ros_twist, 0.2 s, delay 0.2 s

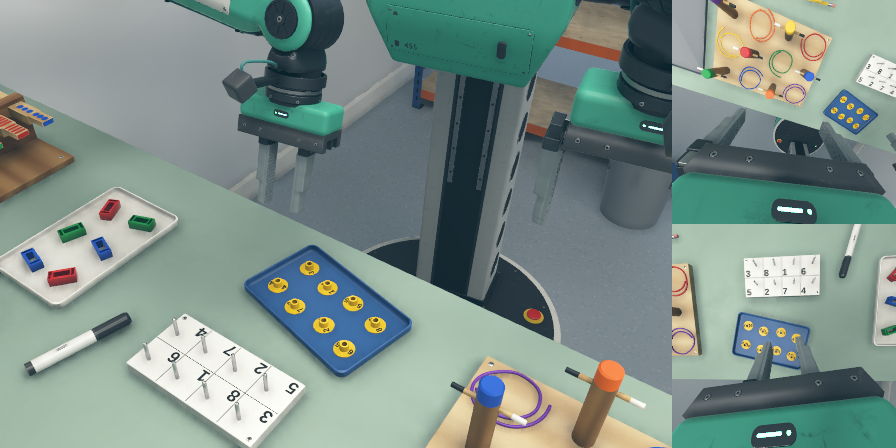R 562 -74 178, 31 0 -95, -1 -100 0, 34. L 631 287 316, 0 0 -100, 0 -100 0, 110. Camera 1101 266 659, -69 -34 -64, -44 90 0

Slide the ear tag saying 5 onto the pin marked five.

right_twist: {linear: {x: -0.042, y: 0.135, z: -0.173}, angular: {x: -0.01, y: -0.28, z: -0.01}}
right_gripper: {position: 0.027}
left_twist: {linear: {x: 0.000, y: 0.002, z: -0.001}, angular: {x: 0.00, y: 0.00, z: 0.00}}
left_gripper: {position: 0.110}
